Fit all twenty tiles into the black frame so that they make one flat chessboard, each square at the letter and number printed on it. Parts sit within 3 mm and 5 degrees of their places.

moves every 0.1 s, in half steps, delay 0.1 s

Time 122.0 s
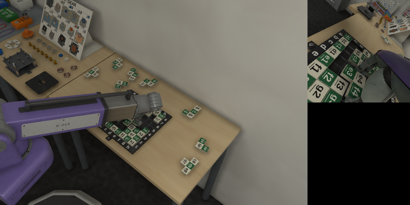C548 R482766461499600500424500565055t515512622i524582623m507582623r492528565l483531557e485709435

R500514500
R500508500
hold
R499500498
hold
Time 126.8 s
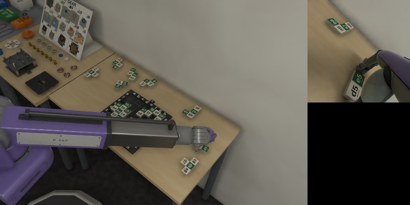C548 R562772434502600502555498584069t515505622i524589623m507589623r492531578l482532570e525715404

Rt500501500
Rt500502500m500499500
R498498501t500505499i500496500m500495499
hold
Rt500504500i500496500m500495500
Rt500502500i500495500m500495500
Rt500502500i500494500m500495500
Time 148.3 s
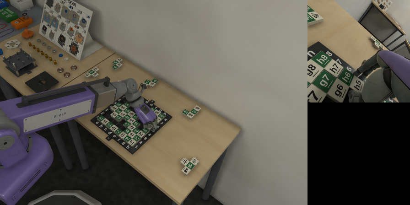C548 R503770456503600497575496434028t515524622i524568623m507567623r492528564l483531556e461713456

R500498497t500496499i500505500m500507500l500500501
R500494497t500492499i500508500m500512500r499501506l500500506
R500486500t500490500i500510500m500514500l500499508
R500482500t500490500i500511500m500511500l500500506
R500480500t500490500i500511500m500509500r500502505l500500506
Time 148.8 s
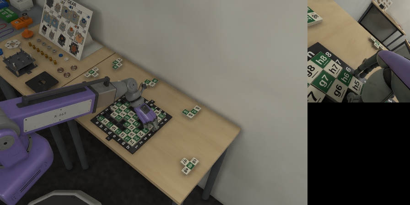C548 R503768455503600497575496434048t515516622i524578623m507580623r492529570l483530562e461711456

R502480499t500491500i500510500m500507500r500502505l500502507
R511482505
R525484511r500501503l500501505
R552486524
R578488535501500502500
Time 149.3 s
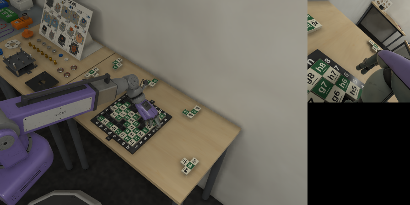C548 R506764457503600497575496434068t515506622i524589623m507589623r492531577l482532569e463708457

R599490547l500501501
R612494552
R616502554502498499500
R613506553
R601510547503498500500
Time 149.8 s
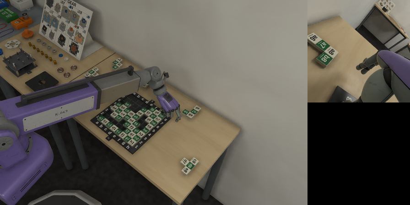C548 R531763469501600498575497434069t515506622i524589623m507589623r492532578l482532570e488707470

R584514540
R560514528
R536512516
R514506505
hold
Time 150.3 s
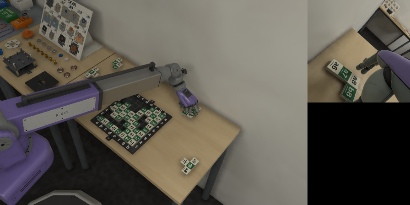C548 R551766478501600499576499435069t515506622i524589623m507589623r492532578l482532570e508711479

hold
R499500498
hold
hold
R499506498
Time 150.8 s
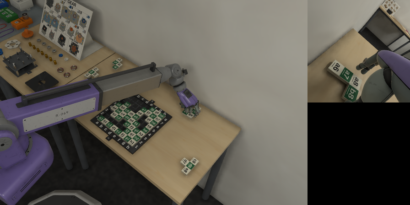C548 R552767479501600499576498435069t515506622i524589623m507589623r492532578l482532570e508711479

R498514497
R499518496
R500516497
R499512498
R499508498
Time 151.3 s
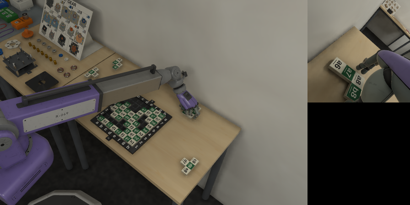C548 R552770478501600499576498435069t515506622i524589623m507589623r492532578l482532570e508714479

hold
hold
hold
Rt500504500i500498500m500496500
Rt500505500i500497500m500495500
Ri500496500m500495500
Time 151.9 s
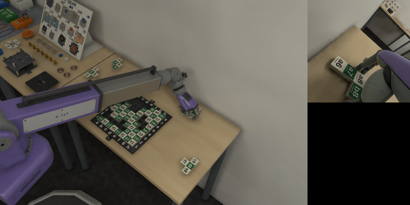C548 R552772478501600499576498435065t515507622i524588623m507587623r492532578l482532570e508716479

Rt500503500i500495500m500495500
Ri500494500m500495500
Rt500502500i500495500m500499500
Rt500498500i500495500m500501500
Rt500503500i500499500m500498500
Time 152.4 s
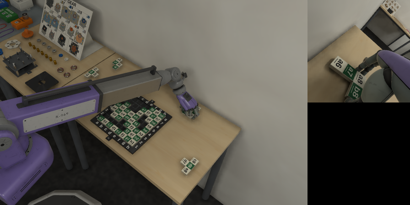C548 R552772478501600499576498435058t515510622i524582623m507582623r492532578l482532570e508716479

Rt501508499i500497500m500495499r500499498l501500499
Rt501514498i499495500m500493499r500499496l501499496
R500494500i499494500
R499486498t500513499i499492500m499492499r500499496l502499496
R499478498r500499496l502500496
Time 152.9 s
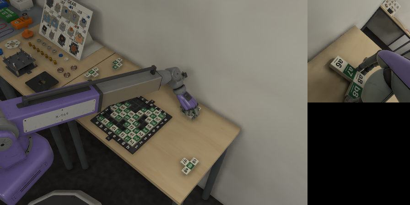C548 R552771478501600499576498435055t515512622i524582623m507582623r492531575l483531566e508715479

R499472498r500499496l501500496
R496472501499494498500t501513498r500499496l501499496
R490476503499486498500m500493499r500499496l500499496
R475480506500472500500r500499496l500500496
R459484512500454500500t500513498r500499496
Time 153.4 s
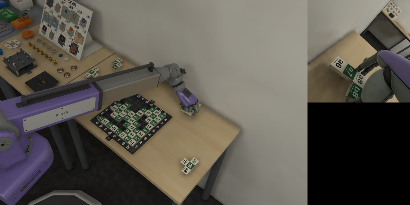C548 R550765479502600498581498441055t515511622i524581623m506581623r492529569l484530560e506710478

R446488515500436500500r500499496
R437488519500422500500
R431490521503416500500r500500497l501500499
R429490522503414500500
R429492522503414500500
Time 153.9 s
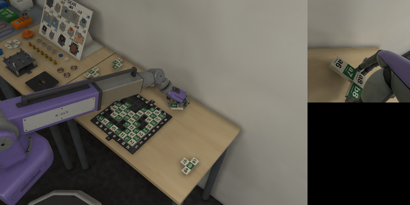C548 R535762484502600499600498501055t515511622i524581623m506581623r492528565l483531557e489707467

R429492522501414502500
R431494521501414502500
R431496521503414500500
R431496521503414500500
R432498522501414502500
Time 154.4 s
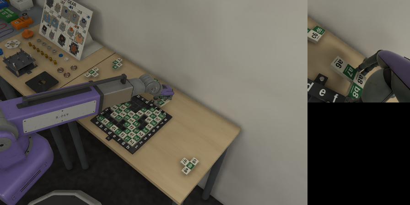C548 R517761490502600500570498571055t515511622i524581623m506581623r492528565l484531556e479705454

R432500522502412503500
R431500524502412503500
R431502524502414503500
R431502524501414504500
R431504524500412503500
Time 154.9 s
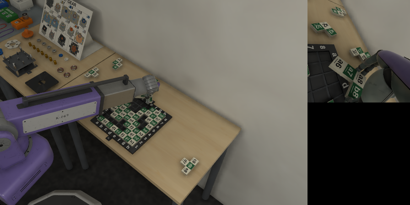C548 R496762497501600501491499600055t515511622i524581623m506581623r492528565l484531556e482706455

R433506524500414503500
R435508523500418503500
R441508521500428503500
R456506515500444503500
R470506510500462503500
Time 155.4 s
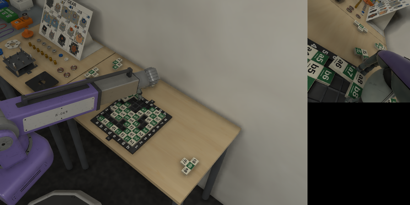C548 R481764502500600501431499572055t515511622i524581623m506581623r492528565l484531556e484708468

R484504505500480503500
R493502500500492503500
hold
hold
hold
R500506500498500501500
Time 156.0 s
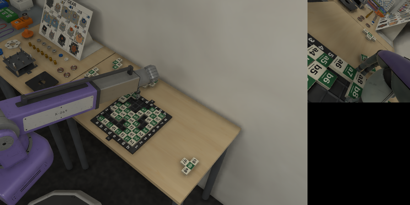C548 R479765503499600501424498565055t515511622i524581623m506581623r492528565l484531556e485709471

R500512500497500502500
R499516498
R499516498
R499512498
R500506500
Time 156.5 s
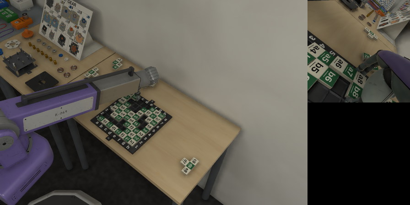C548 R479768503498600500424499565055t515511622i524581623m506581623r492528565l484531556e485712472

R500502500499500498500
hold
Rt499513498r499501498
hold
R500498497t499510499i500494500m500494499r500500499
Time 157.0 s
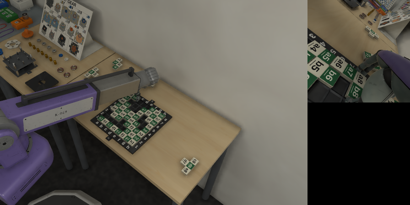C548 R479770503498600499424499565055t514511622i524581623m506581623r492528565l484531556e485713472

Rt501503500i500498500m500498500
R500500497t501500500i500501500m500501500r500499500
R500502497t501499500
Ri500501500m500501500
Rt500499500i500501500m500501500
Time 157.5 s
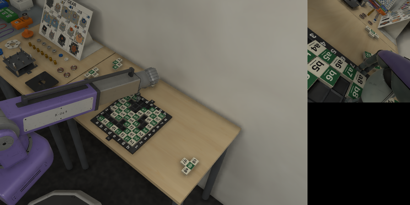C548 R479770503498600499424499565057t514510623i524582623m506582623r492528565l484531556e485713472

Rt500497500i500503500m500503500
R499496498t500494499i500506500m500508500r500500503l500499503
R499492498t500496499m500510500r499501506l499500508
R499486498m500506500l499500507
R499482498t500501500i500501500m500501500r499503507l499502509
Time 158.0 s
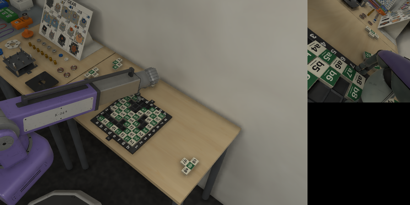C548 R479769503498600499424499565069t515505622i524588623m506589623r492528568l483530559e485713472

R499478498m500498500
R498478501r500502504l500501505
R497482510r500501503l500501504
R492486523502500499500l500501502
R483488547503500498500l500501502
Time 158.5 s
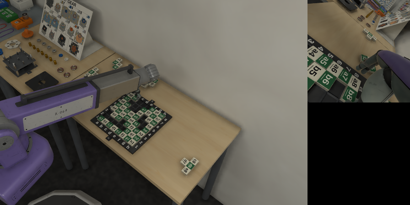C548 R478764504498600499424500565069t514506622i524589623m506590623r491531577l482532569e484708474

R472486570505500496500
R465488590506500498500
R460490601508500497500
R458494605508500494500
R458496605508500494500
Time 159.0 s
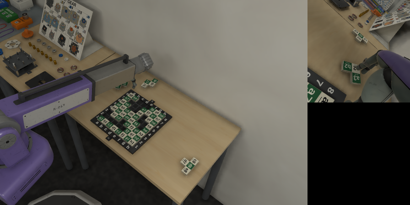C548 R470762527502600503424499565069t514506622i524589623m506589623r491532578l482532570e476706493

R459500607508500497500
R459502607508500497500
R459506607509500496500
R460508604508500494500
R464512593508500494500
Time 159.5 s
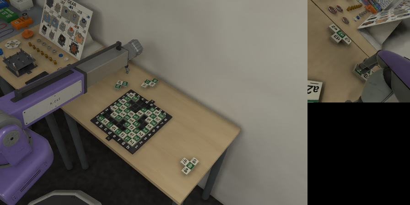C548 R461763553505600508424499565069t514506622i524589623m506589623r491532578l482532570e468707513

R469512580508500497500
R479510555506500498500
R488508531
R495504511
R500500503
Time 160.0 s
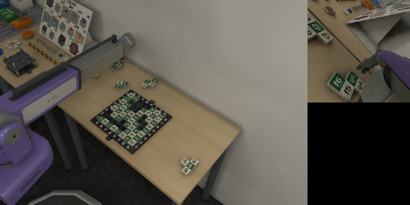C548 R454766571508599512424498565069t514506622i524589623m506589623r491532578l482532570e462711528

hold
R500498497
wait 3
R502496496
hold
hold
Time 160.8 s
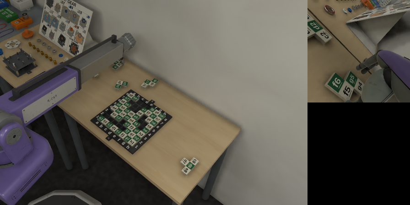C548 R454766572508599512424498565069t514506622i524589623m506589623r491532578l482532570e461711528

hold
R500506500
R500516500502500499500
R500520500
R499518498
R499514498
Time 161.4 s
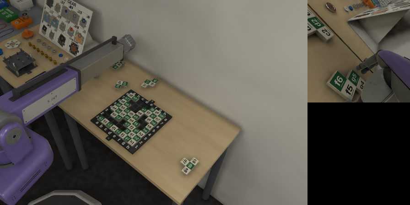C548 R454770572509599513424498565069t514506622i524589623m506589623r491532578l482532570e461715529

R500508497
R500502497
hold
hold
Rt501503500i500498500m500496500
Rt501505500i500497500m500495500
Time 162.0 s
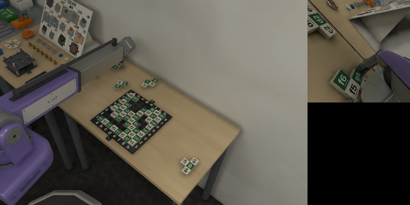C548 R454772572509599513424498565068t515506622i524588623m506589623r491532578l482532570e461716529

Ri500496500m500495500
Rt500504500i500495500m500495500
Ri500495500m500495500
Rt500502500i500495500m500495500
Rt500498500i500495500m501500500
Rt500503500i500499500m500499500
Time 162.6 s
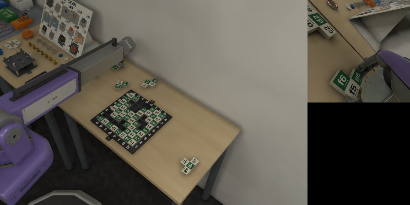C548 R454772572509599513424498565057t515510622i524582623m506582623r491532578l482532570e461716529

Rt500508499i500498500m500497499r500499497l501499498
Rt501514499i499496500m500494499r500499496l502499496
R499494498t501512499i499494500m500493499r500499496
R499486498t501512499i499492500m500491499r500499496l502500496
R500478497r500499496l501500496
